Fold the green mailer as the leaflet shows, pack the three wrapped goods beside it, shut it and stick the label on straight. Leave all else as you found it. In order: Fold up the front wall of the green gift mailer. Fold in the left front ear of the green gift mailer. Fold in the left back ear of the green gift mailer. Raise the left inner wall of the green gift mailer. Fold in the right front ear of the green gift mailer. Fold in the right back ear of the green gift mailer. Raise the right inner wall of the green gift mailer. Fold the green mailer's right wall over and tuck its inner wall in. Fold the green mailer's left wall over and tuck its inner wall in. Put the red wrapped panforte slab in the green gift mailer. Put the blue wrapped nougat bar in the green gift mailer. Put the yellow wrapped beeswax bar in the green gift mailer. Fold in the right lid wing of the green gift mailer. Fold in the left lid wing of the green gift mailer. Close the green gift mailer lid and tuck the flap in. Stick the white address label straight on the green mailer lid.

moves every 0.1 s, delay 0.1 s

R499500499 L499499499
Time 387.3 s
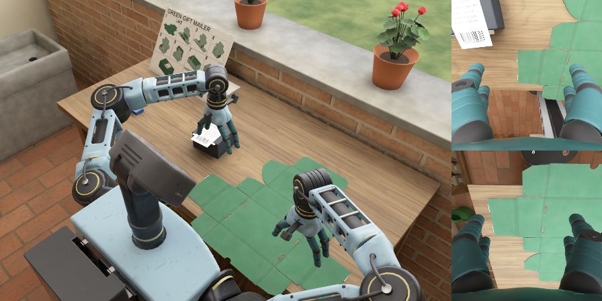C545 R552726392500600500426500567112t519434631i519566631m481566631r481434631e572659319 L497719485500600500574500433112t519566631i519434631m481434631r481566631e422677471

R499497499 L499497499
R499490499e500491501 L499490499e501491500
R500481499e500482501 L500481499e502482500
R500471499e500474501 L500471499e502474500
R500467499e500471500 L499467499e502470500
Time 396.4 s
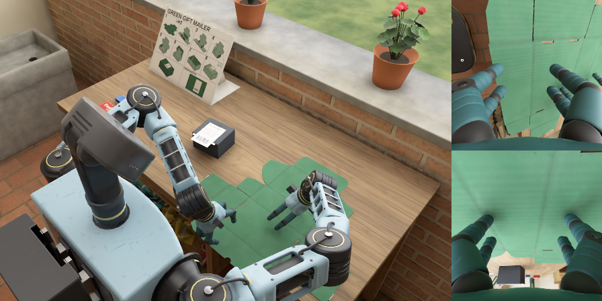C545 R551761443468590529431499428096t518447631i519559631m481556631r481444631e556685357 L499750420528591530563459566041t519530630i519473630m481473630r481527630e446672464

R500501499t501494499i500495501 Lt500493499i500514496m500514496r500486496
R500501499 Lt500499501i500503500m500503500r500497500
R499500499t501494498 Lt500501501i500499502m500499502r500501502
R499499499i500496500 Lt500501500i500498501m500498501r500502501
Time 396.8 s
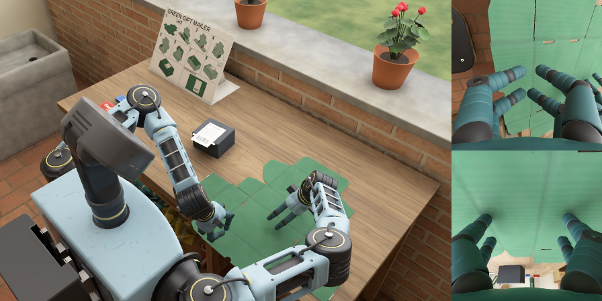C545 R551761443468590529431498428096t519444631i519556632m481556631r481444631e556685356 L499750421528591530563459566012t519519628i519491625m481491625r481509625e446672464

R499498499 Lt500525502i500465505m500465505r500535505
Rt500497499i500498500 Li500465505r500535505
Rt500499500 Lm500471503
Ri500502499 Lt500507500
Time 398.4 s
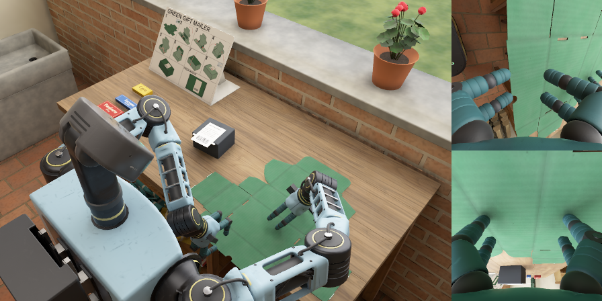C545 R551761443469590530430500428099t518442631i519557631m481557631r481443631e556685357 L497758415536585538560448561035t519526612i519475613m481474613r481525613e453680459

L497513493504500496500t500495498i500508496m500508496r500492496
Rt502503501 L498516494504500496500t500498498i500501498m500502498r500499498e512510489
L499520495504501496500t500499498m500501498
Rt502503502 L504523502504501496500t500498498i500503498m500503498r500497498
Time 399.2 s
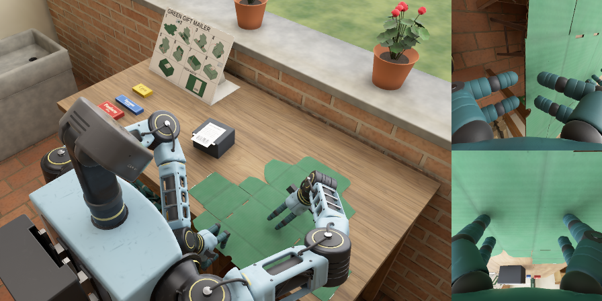C545 R551761443469590530430500428098t518443632i519557631m481557631r481443631e556685357 L499769416543579544555439556021t519519608i519483607m481483607r481518607e458686455

Ri500499501 Li500498502r500502502
L504500504m500496503
hold
Ri500498501
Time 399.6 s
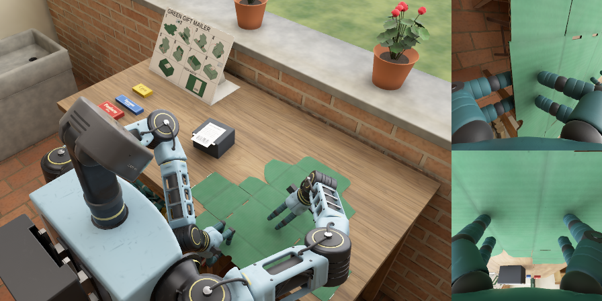C545 R551761444469590530430500428098t519443631i519558631m481557631r481443631e556685357 L502769418543579544555438556023t519520609i519481609m481480609r481519609e457686455

hold
Rt501504500
R498514498 L501495501499500501500
Ri500497501 L501489500498500502500
R497514498 L502484501497500503500
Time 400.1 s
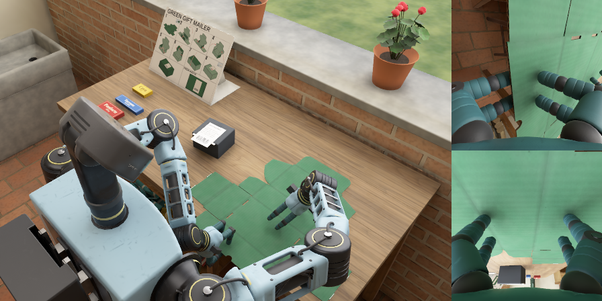C545 R551761444469590530431500428099t519443631i519558631m481557631r481443631e556685357 L502769419543579544555439556023t519520609i519481609m481480609r481519609e457685456

L502482502496500504500
L508473507496500504500
Rt501504502i500496502 L515464514496500504500m500501499e488471512
L524460523e486467512
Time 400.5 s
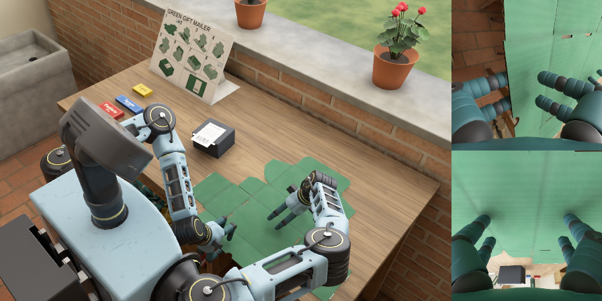C545 R551761444469590529431500428099t518443630i519558631m481557631r481443631e556685357 L503761420539583540558444559026t519520609i519478610m481478610r481519609e454679459

L531463531m500503498e486470510
Rt502505502 L537473538i500503498e488477508
L541485542i500504498m500504498
L542499543
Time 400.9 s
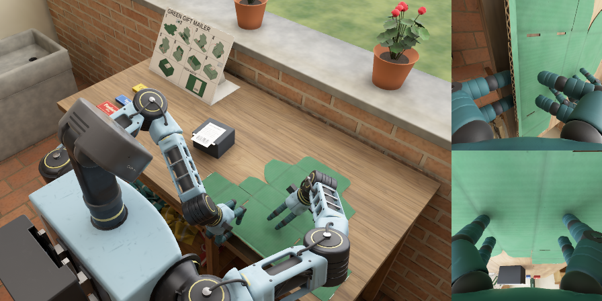C545 R551761443469590529431500428098t519442631i519557631m481557631r481443631e556685357 L513751430538584539559445560025t519520609i519479609m481479609r481519609e450671462

L540511541
L531513532
Rt501506502 L519511521i500503499
L510507510500500500500
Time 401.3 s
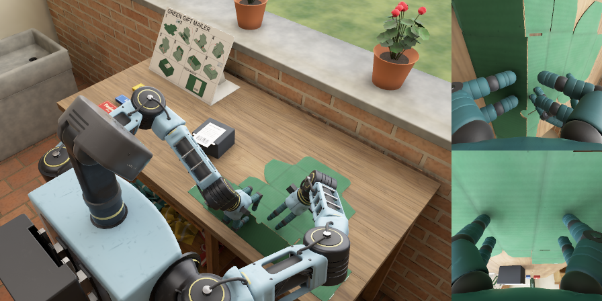C545 R551761443469590529431500428098t519443631i519557631m481557631r481443631e556685357 L522754439538584539559446560023t519520609i519481608m481481608r481519609e450673462

L503503504i500502501m500501501
Ri500497501 L492493493
Rt500504501i500496501m500496501r500504501 L479481480i500501502m500500502e497486501
Rt500506502i500491502m500490502r500510502 L466473468
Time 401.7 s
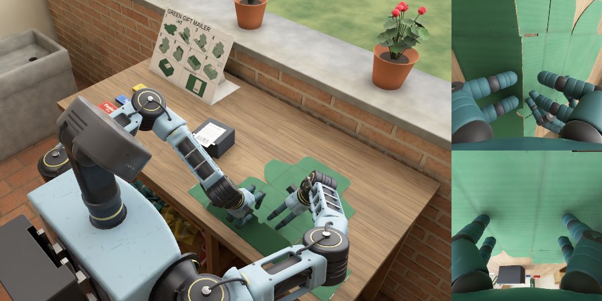C545 R551761443469590530431500428098t518442631i519557631m481557631r481444631e556685357 L522753439538584539559446560022t519520609i519482608m481482608r481519609e450672462

Rt500508501i500486502m500486502r500513502 L458471462500501500500t500502500i500497502m500497502r500502500
Ri500487502m500491501r500509501 L458472474500508500500m500497500
Rt501507501i500490502m500497500r500503500 L462473490499517500500t500504500i500494501m500495500r500504500
R498514499t501506501i500493501m500503499r500497499 L464480508498529501500i500495500
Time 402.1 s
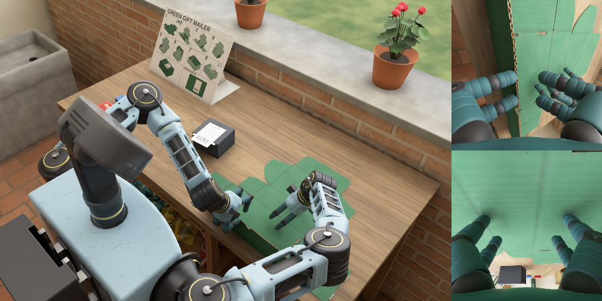C545 R551761443469590530430499429098t518442631i519557631m481545633r481455633e556685357 L510744429540584538561445557025t519522609i519480610m481480609r481521609e444666465

Rt501505501i500494501m500506499r500494499 L464488518497538501500t500503501i500495500m500496501r500504501e420481525
Rt501504501i500496501m500506499r500494499 L464495523497544500500t500502501m500497501r500503501
Rt501503501m500506499r500495499 L465498523496546499500t500502502i500497501m500497502r500503502e398499514
Ri500497501r500496499 L466501522497547496500t500502502m500497502r500503502e394518505
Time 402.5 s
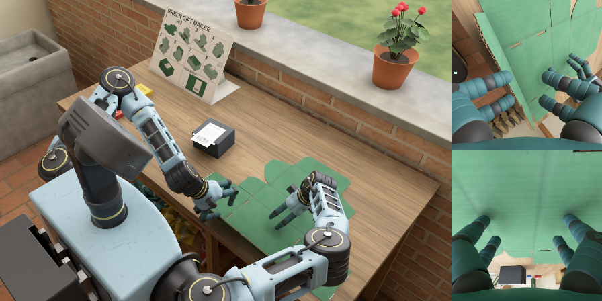C545 R551761443469590530430500429099t518443630i519557630m481550632r481450632e556685357 L499740434550585518579447531034t519525610i519475610m481475610r481525610e418661472

Rt501502501m500503500r500497500 L466505521497547492500t500503502i500497502m500497502r500503502e394529495
Ri500498501m500502500r500497500 L468512518499543484500i500498502e404541484
Rm500502500 L471519514500537476500e416540477
L482528510501527476500e447534481
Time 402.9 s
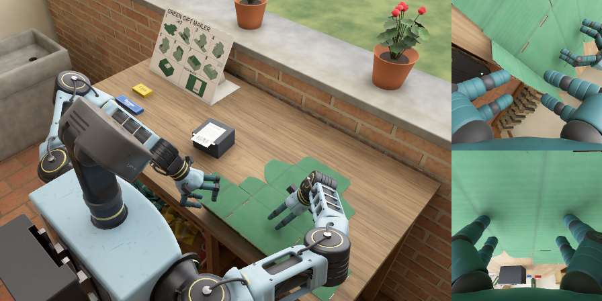C545 R551761443469590530430500429099t518442630i519557630m481554632r481446631e556685357 L489742439559580488580440492040t519528612i519472612m481473612r481527612e387672469

Rt501502501r500499500 L497534508501516482500e482526492
L506531505501508490500e502518501
Ri500499501 L508521502e509513503
Rm500501500
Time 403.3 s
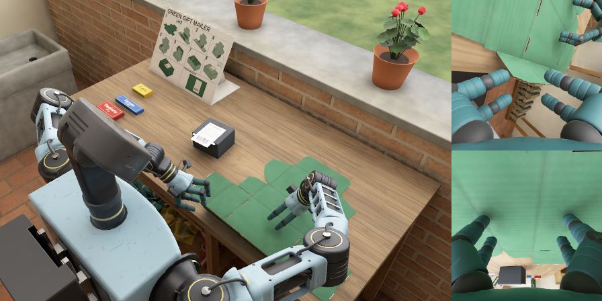C545 R551761443470591530430500429099t518442630i519557630m481555632r481445631e556685357 L487752441570567476564426478040t519528612i519472612m481472612r481528612e383679468

hold
hold
L502501500500500500500
hold
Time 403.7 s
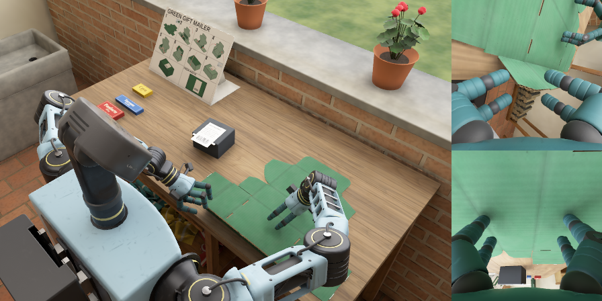C545 R551761443470591530430500429099t518442630i519557630m481556632r481445631e556685357 L488753441570567476563426478040t519528612i519472612m481472612r481528612e384680468

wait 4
L502501501
hold
hold
L502501501
hold
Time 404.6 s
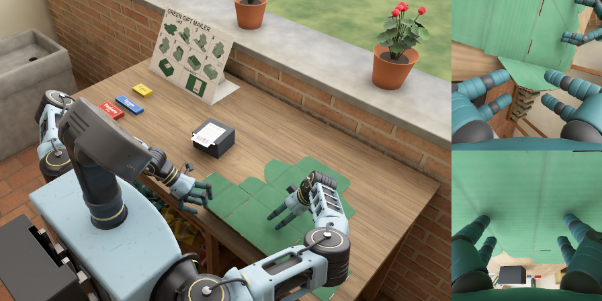C545 R551761443470591530430500429099t518442630i519557630m481556632r481445631e556685357 L488753441570567476563426478040t519528612i519472612m481472612r481528612e384680468

hold
L504500502500501500500
R498515499 L517497511500506500500e515498506
L532493519500513501500e531499511
L547491523500518500500
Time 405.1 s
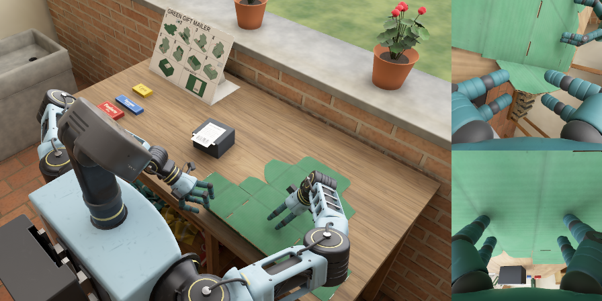C545 R551761443470591530430500429099t518442630i519557630m481556632r481445631e556685357 L491752443569567473562426474040t519528612i519472612m481472612r481528612e388679470

L556489518500522500500
L558488503499524499500
L555488487499524499500
L545490468499521499500
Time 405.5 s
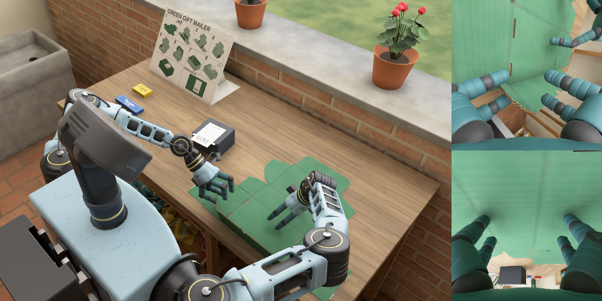C545 R551761443470591530430500429099t518443630i519557630m481556632r481445631e556685357 L508749446559568456555426460040t519528612i519472612m481472612r481528612e405683473

L534494456500516499500
L519502448
L507508447
L500509459
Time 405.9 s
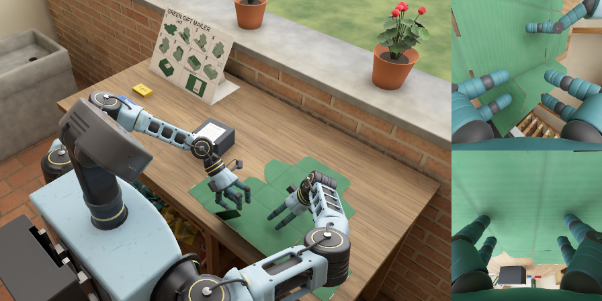C545 R551761443470591530430500429099t518443630i519557630m481556632r481445631e556685357 L516748432553567449548426453040t519528612i519472612m481472612r481528612e417684473

L498507475
L498504489499500500500
L499501498
L499492517
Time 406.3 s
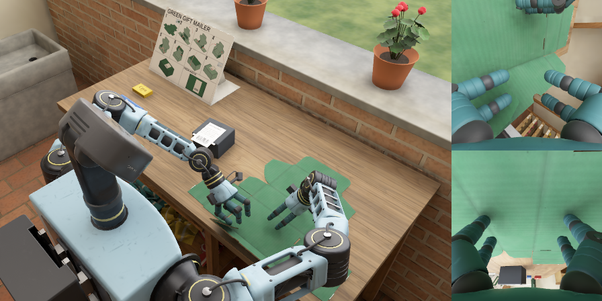C545 R551761443470591530430500429099t518443630i519557630m481556632r481445631e556685357 L515750425553567448548426453040t519528612i519472612m481472612r481528612e418683473

L498482537
L488482552e473497501
L479488558501500501500m500499501e468496501
L479499561504500504500e480493501
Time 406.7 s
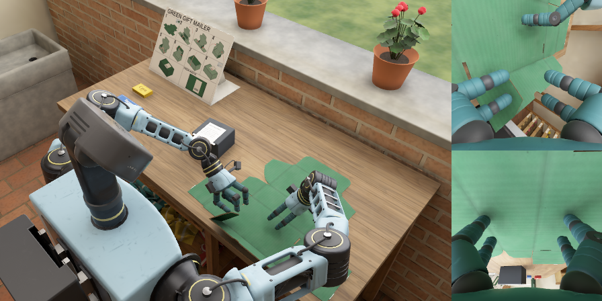C545 R551761443470591530430500429099t518443630i519557630m481556632r481445631e556685357 L512745438553567448548426453040t519528612i519472612m481472612r481528612e411683473

L488508563509500509500e498493501
R498515498 L502514566512500512500
L512519566514500514500m500501499
L522524563512500512500
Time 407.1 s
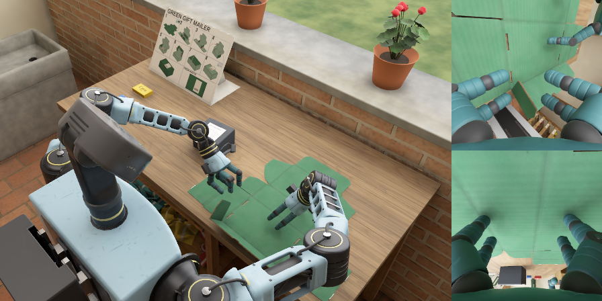C545 R551761443470591530430500429099t518443630i519557630m481556632r481445631e556685357 L509748458546577455555436446040t519528612i519472612m481471613r481528612e413681474

L529528559509500509500
L534532552506500506500
L534534543
L526531527
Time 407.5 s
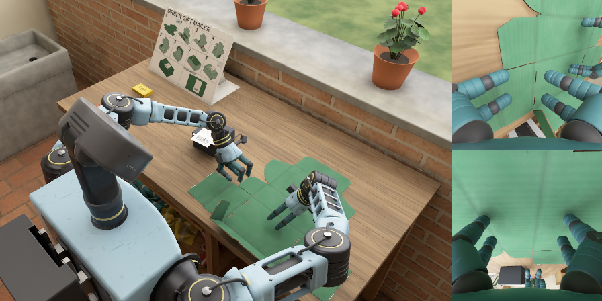C545 R551761443470591530430500429099t518443630i519557630m481556632r481445631e556685357 L518757475539583460559444441040t519528612i519472612m481472612r481528612e430686470

L518526512
L512518501
L510510496
L509505493
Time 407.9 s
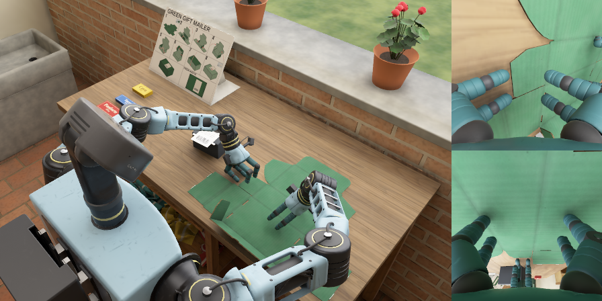C545 R551761443470591530430500429099t518443630i519557630m481556632r481445631e556685357 L522764478539584461559445441040t519528612i519472612m481472612r481528612e437691467

L509503493
hold
Lm500499501
hold
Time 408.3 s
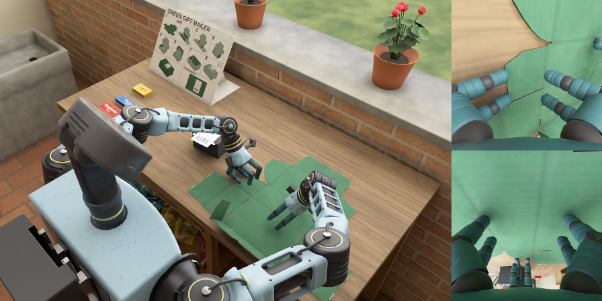C545 R551761443470591530430500429099t518442630i519557630m481556632r481445631e556685357 L523764477539584463560446441040t519528612i519472612m481472612r481528612e438691467

hold
L505498496
L506495495i500499501
L506491495
L507487494
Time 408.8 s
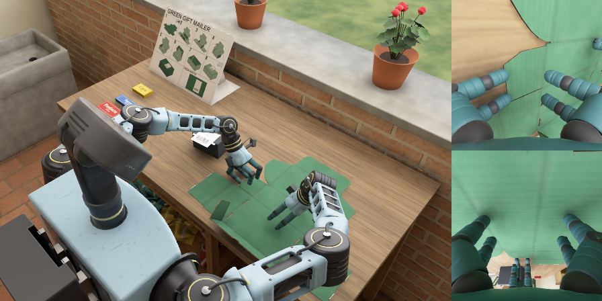C545 R551761443470591530430500429099t518443630i519557630m481556632r481445631e556685356 L524763477539584463560446441042t519528612i519470614m481471613r481528612e438690467

L508484493
L510483492i500502498
L512483490m500502498
L514482488i500503497
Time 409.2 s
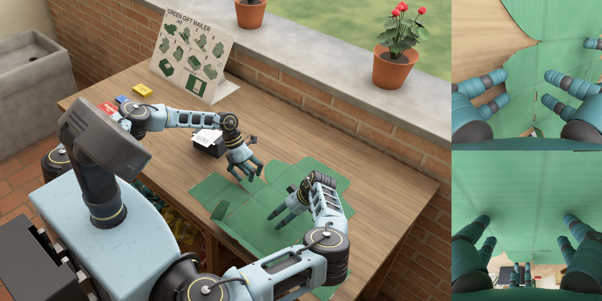C545 R551761443470591529430500429099t518442630i519557630m481556632r481445631e556685357 L524757476539585463560447441042t519528612i519470614m481471613r481528612e437687468

L516483485i500503497m500502498
L518485483e508491498
L520487481e509491496
L521490480i500499501e512493495
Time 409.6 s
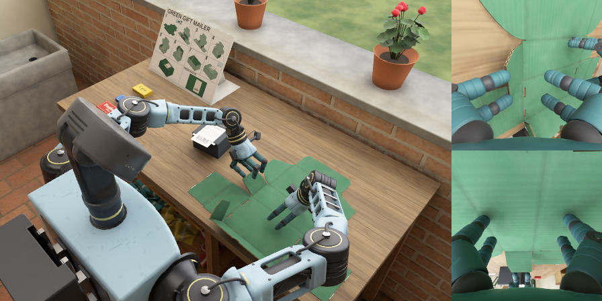C545 R551761443470591529430500429099t518442630i519557630m481556632r481445631e556685357 L528751473539584463560447441038t519528612i519474610m481475610r481528612e439683468

L523493478m500497503
L524497477i500497503
L524503477m500495504
L524508477i500496504
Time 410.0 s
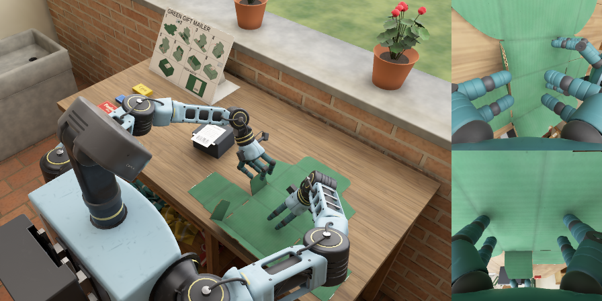C545 R551761443469590530430500429099t518442630i519557630m481556632r481445631e556685357 L535748465539584463560446440037t519528612i519475610m481476610r481528612e444682465

L523515478i500495504m500493505
L521520479i500494504m500492505
L519525482i500492504m500491505
L517525485i500494503m500495502
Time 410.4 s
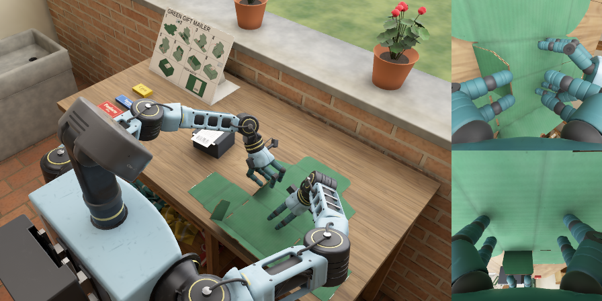C545 R551761443469590530430500429099t518442630i519557630m481556632r481445631e556685357 L542752459538584462560446441041t519528612i519471613m481471614r481528612e450685461

L514524487i500499500
L511523490i500501498m500500499
L508518493i500502498
L505512496m500500499
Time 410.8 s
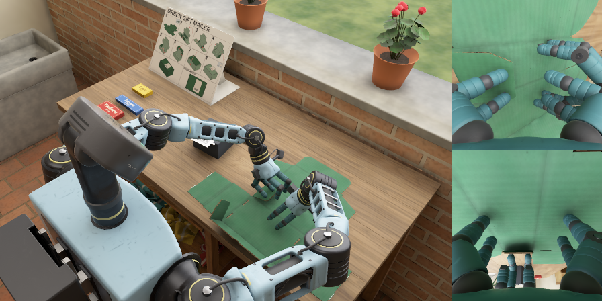C545 R551761443470590530430500429099t518442630i519557630m481556632r481445631e556685357 L545758455539584462559446441041t519528612i519471613m481470614r481528612e454690457

L503507499m500500499
L501501501
L496487505
L489471512
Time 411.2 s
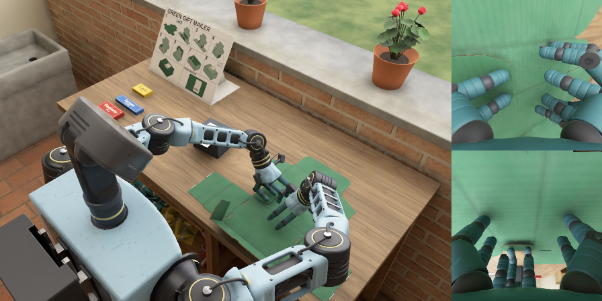C545 R551761443470590530430500429099t518442630i519557630m481556632r481445631e556685357 L546760455539584462559446441040t519528612i519472612m481472613r481528612e454690457

L476463524
L462465533
L447475532m500500499
L436485527m500500499e437482532
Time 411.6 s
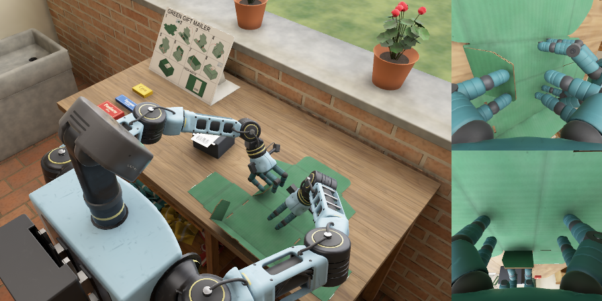C545 R551761443469590530430500429099t518443630i519557630m481556632r481445631e556685357 L538750462539584463559446441040t519528612i519472612m481472612r481528612e443683466

L429495520m500500499e431485527
L426501516m500499500e428490520
L425509513e430495513
L426516512m500499501e434500507
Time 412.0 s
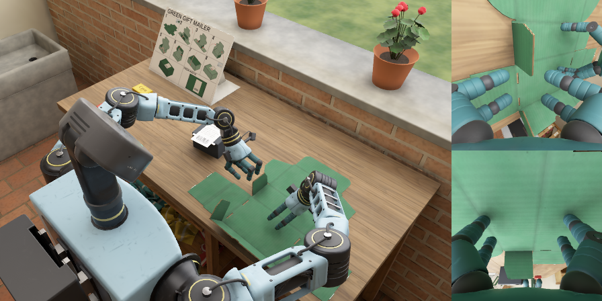C545 R551761443470590530430500429099t518443630i519557630m481556632r481445631e556685357 L516747468540584463559446441040t519528612i519472612m481473612r481528612e421679473

L427523511e439504502
L429527511e443504498
L433530511e447508494
L440531509e457508493
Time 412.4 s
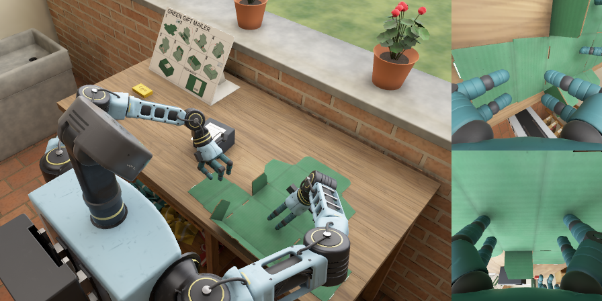C545 R551761443470591530430500429099t518442630i519557630m481556632r481445631e556685357 L491755472540584463559446441040t519528612i519472612m481472613r481528612e402680473

L459530505
L479526501
L496518496
L504510494
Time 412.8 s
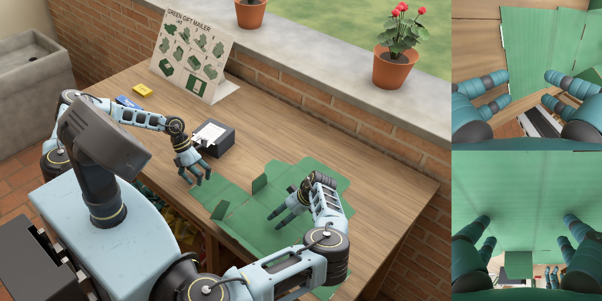C545 R551761443470591530430500429099t518442630i519557630m481556632r481445631e556685357 L481762473539584462559445441040t519528612i519472612m481472613r481528612e396682472

L508504493
L509502493
hold
L507502495i500499501
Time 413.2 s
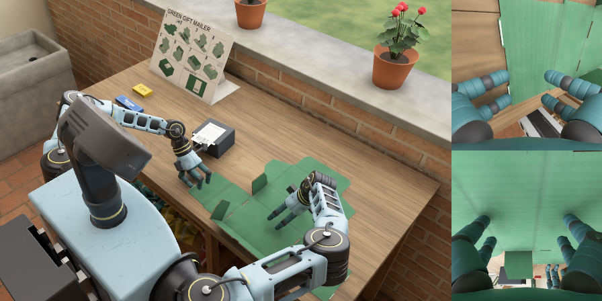C545 R551761443470591529430500429099t518442630i519557630m481556632r481445631e556685357 L482764472539584462560446441040t519528612i519472612m481472612r481528612e397682472

hold
L506502496
hold
hold
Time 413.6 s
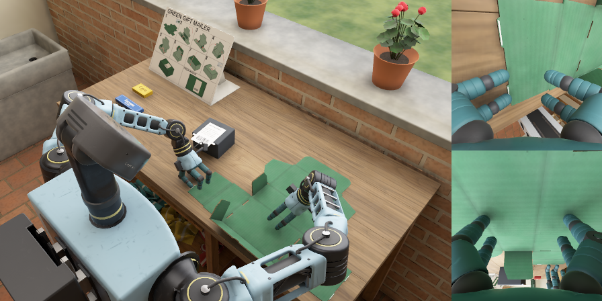C545 R551761443470591529430500428099t518442630i519557630m481556632r481445631e556685357 L482764472538584462560446440040t519528612i519472612m481472612r481528612e397682472

L505498496499499499500
L505494496
L506489496
L507484495
L509479494
